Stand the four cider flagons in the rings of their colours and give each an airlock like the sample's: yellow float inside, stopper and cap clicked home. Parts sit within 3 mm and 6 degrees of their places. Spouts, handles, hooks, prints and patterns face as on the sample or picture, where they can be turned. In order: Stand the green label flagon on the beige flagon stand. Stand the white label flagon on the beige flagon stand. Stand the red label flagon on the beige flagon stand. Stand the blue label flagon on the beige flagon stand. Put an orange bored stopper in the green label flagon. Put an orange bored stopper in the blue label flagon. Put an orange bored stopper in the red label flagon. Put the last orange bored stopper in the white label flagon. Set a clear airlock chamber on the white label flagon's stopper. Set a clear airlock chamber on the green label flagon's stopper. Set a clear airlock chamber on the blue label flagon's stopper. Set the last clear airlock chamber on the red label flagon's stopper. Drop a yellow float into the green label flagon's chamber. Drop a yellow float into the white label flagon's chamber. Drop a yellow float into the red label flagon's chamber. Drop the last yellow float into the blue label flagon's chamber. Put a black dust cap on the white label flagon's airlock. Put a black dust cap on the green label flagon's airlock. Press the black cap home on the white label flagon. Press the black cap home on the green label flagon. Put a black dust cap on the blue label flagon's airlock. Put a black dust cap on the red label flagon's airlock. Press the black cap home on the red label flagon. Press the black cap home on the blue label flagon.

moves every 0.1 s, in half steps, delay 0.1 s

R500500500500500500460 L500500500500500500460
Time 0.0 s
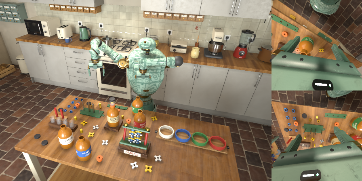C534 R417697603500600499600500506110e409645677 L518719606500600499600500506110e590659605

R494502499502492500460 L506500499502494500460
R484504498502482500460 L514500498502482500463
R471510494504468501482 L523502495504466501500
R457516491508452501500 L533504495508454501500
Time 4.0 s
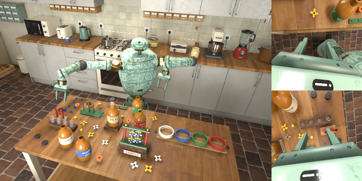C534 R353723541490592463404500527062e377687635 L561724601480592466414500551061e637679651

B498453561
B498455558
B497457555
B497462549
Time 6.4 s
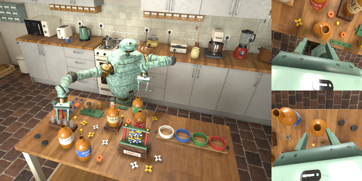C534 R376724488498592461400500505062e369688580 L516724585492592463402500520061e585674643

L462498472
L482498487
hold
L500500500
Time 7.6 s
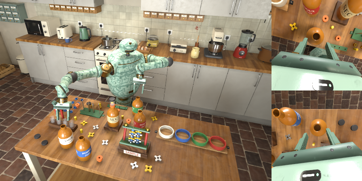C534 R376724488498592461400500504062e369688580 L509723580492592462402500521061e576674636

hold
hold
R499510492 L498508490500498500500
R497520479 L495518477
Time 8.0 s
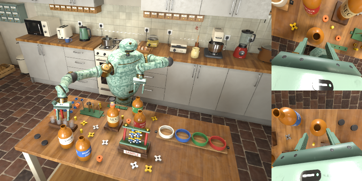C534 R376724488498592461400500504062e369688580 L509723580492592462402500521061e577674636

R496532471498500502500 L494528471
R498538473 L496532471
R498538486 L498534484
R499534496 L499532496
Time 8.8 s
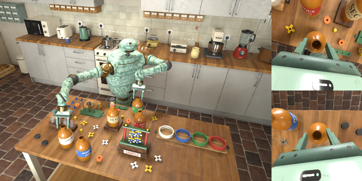C534 R375738482497592461400499505062e372692576 L508736573492592462402500520061e574681632

hold
hold
R502498500500500498460 L500498502498500500460
R502498500500500498460 L500498502498500500460
R500498502500500500460 L502498500500500500460
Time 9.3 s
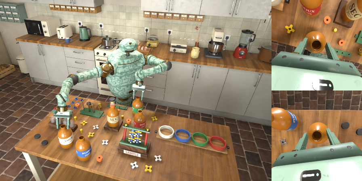C534 R375738482498592461400500505060e372692576 L508736573492592462402500520057e574682632

R500498502500500500464 L500500500500500500490
R500496500 L500496500500500500490
R502480500 L500482500500500500490
R502458502 L500460500
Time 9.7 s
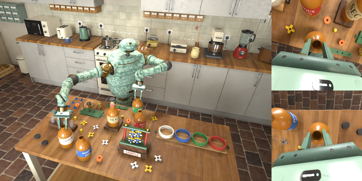C534 R375738482498592461400500505036e372692576 L508736573493592461402500520038e574682632

R501428508 L506432503
R501406518494500501500 L515408510496496501500
R510398538 L537418512498490502500
R520408556 L561440509498486500500
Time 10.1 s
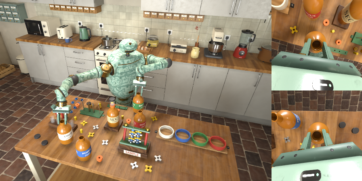C534 R376725484498593462400499504037e373692575 L510723573493592462402500518038e574675634

R528420571 L581456510496482499500
R532424584 L591456512496478499500
R531424590 L601458515500476500500
R531422592496502499500e474460563 L607456516500474500500
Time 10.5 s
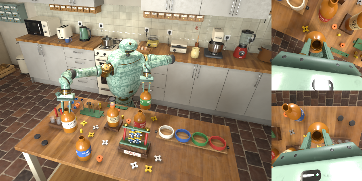C534 R382710499498592462400500504036e366683585 L528715574499592462400501503038e582670642

R531422590 L607456516498474500500
R533422588 L607454514496474501500
R530426583496500501500 L605456514498474502500
R527432579 L605456514498474500500
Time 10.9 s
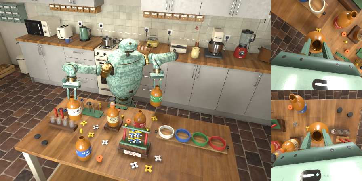C534 R388697515498592462400500505036e362674598 L549708577506592462401500486038e591667654

R521444562 L601458513498476500500
R514458543 L591460514498478500500
R507474523 L571466509498482500500
R500484510 L547474507498488500500
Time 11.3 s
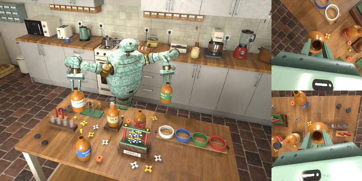C534 R393687527498592461400499505036e361667607 L571701579513593464405501468038e595664663

L521482505498494502500
hold
hold
hold
R499488508
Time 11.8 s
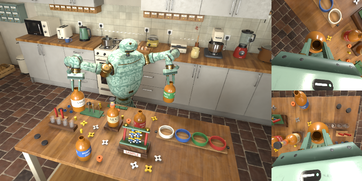C534 R393687528498592460400499505036e361667608 L578699579514592465407500463038e596664665

hold
R497486510 L497488510
R496486512
hold
L499488506
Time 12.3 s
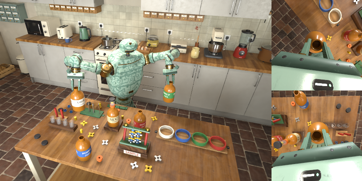C534 R393686529498592460400499505036e361666608 L577699580514592465407500463038e596664665

hold
hold
B501502499
B503506496
B506511493
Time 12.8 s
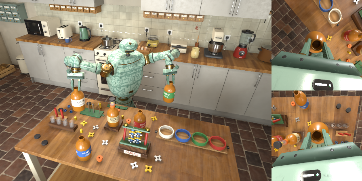C534 R393686529498592460400499505036e362666609 L577699579514592465407500463038e596664665

B509516489
B511522486
B514527482
R503488509 B516531480
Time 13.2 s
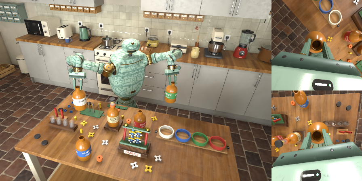C534 R396687532496592461400499508036e367666613 L582699577513592464406500466038e604664662

B519535477
B521540474
B523543471
B525546469
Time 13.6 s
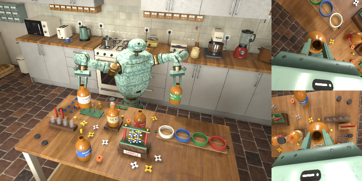C534 R403687540494592461401499515036e380666622 L592699571511592463404500473038e619664655

B526548468
B528551466
B530553464
B530554464
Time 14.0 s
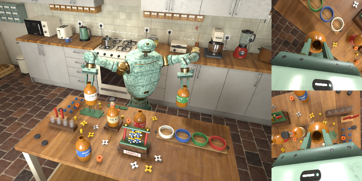C534 R414687550490592462403499525036e399666634 L605699562507592462402500482038e641664642

B530556463
B531557462
B531556462
B530555463
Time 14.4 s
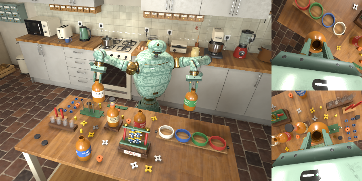C534 R426687558486592463406499534036e423666645 L617699552503592462400500492038e663664626

B530554464
B529553465
B528551466
B526549468
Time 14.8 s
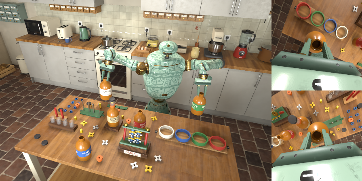C534 R442687567481592465411499546036e446666653 L631699537498592462400500505038e683664607

B525546470
B523542472
B520538475
B518534477
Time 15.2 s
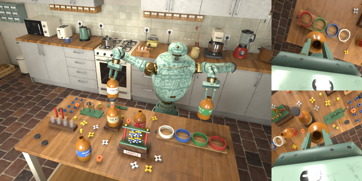C534 R454686572478592467415499553036e467666658 L639699526495592462401500513038e699664589

B516530480
B514526483
B511520487
B508515490
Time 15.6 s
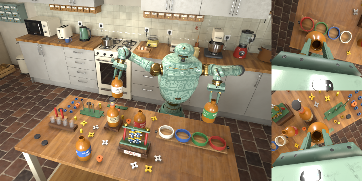C534 R464686575476592469420499559036e481666660 L645699516492592463402500521038e708664577

B505510493
hold
hold
hold
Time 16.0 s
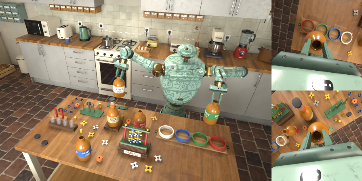C534 R467686576475592469421499561036e486666660 L647699512491592463403500523038e711664572

hold
hold
hold
R503496505e510490501 L503498505e500504498
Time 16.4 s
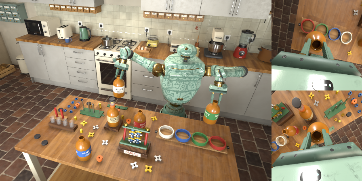C534 R466687576475592469421499561036e486666660 L646699513491592463403500523038e711664572

R501512504500500500500e519492505 L501514504500500500500e501522492
R504528503e524504504 L502530502e504538488
R503532505e524514504 L504534503e506542487
R503526509e522518503 L503524505e508538489
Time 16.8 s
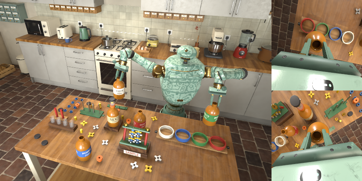C534 R466692576476592469421499561036e489667661 L646705512492593463403500523038e711669570

R502512512e517512505 L502508510e505526493
R502496512e509504505
Re503498505 L503486509498500502500
hold
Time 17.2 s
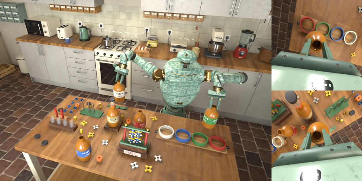C534 R466697576475592469421499561036e492671662 L647710512492593463403500523038e713676568

hold
hold
L483492507
L464496509
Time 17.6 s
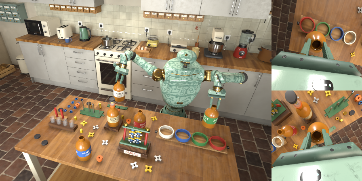C534 R466697576475592469421499561036e492671662 L647709513491592463403500523038e713676569

L450512509498500500500
L452530509
L466536511
L485526508
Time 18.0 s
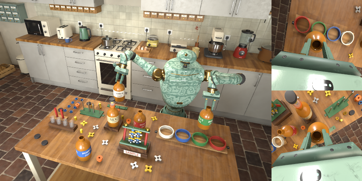C534 R466697576475592469421499561036e492671662 L636715513491592462403500523038e707677565

L497508508
hold
L501488506
hold
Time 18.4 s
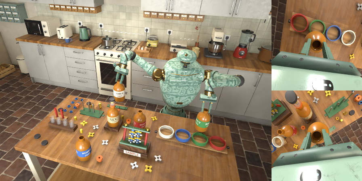C534 R466697576475592469421499561036e492671662 L634720513492592463403500523038e705679563

hold
hold
L499490494
L495490479
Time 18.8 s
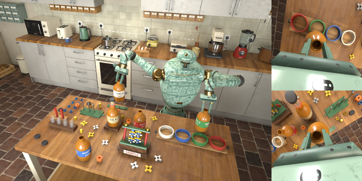C534 R466697576475592469421499561036e492671662 L634720513492592463403500523038e705679563

L489490464
L487490454
L484490447
L484492445496500501500
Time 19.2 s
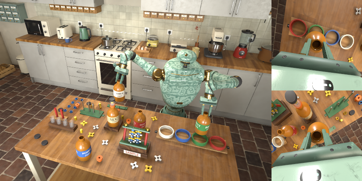C534 R466697576475592469421499561036e492671662 L631720503492592463403500523038e699680560

L487500454
L491506466
L496512483
L500514498
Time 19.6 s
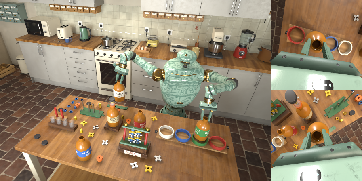C534 R466697576475592469421499561036e492671662 L628723493491592461403500523038e691683557

L501512506
L503508507
L503500507
hold
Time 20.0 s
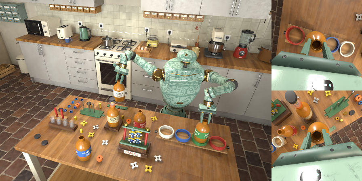C534 R466697576475592469421499561036e492671662 L628728492491592462403500523038e691686556

hold
hold
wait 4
L503490507
L505496507
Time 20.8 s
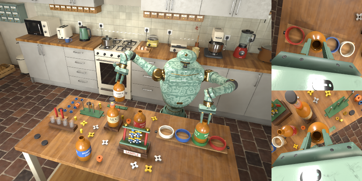C534 R466697576475592469421499561036e492671662 L628728492491592462403500523038e691686556

L505504507
L505510507
L503510507
L503508507
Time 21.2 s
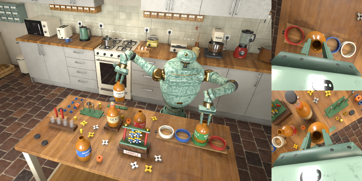C534 R466697576475592469421499561036e492671662 L628731493491592461403500523038e692688556

hold
L501498506
L501498504
hold
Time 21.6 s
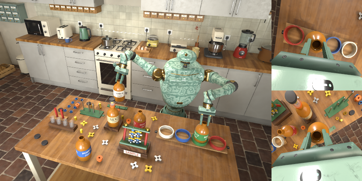C534 R466697577475592469421499561036e492671662 L628733493491592461403500523038e692689556

L502506502500500500516
hold
hold
hold
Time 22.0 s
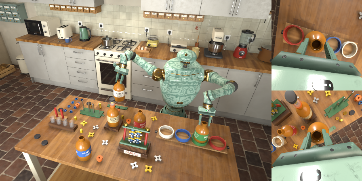C534 R466697577475592469421499561036e492671662 L628733493491592461403500523054e692689556

R508486503 L504496503
R523482497498494502500 L504482503
R541474486498486502500 L504464503
R563464473500476500500 L504450503
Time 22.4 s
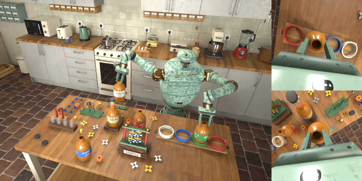C534 R468697576476592469420499560036e492670662 L628732493491592461403500523054e692688556

R582460464500470500500 L504444503
R593456457498466502500 L502450500
R598454456498462502500 L502460502
R598454456498462500500 L502476502
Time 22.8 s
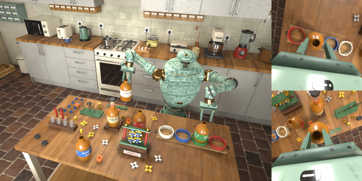C534 R484690568483592465409499541036e492666656 L628722493491592461403500523054e691683557

R598454456498464500500e509466457
R593456459498464502500e514462458
R589458463498466502500e516462458
R567464474498476500500e515470466
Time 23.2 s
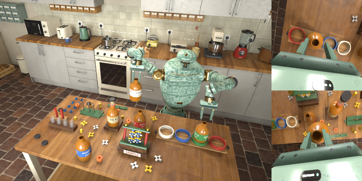C534 R506683558494592462401499513036e494658646 L628719493491592461403500523054e690681558

R545472483498484500500e513478478
R521482493e510488489
Re504494499
R501488504500500500500
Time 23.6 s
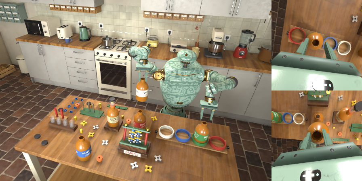C534 R516679553500592461400499500036e496654640 L628719493491592461403500523054e690681558

hold
hold
R501490504
hold
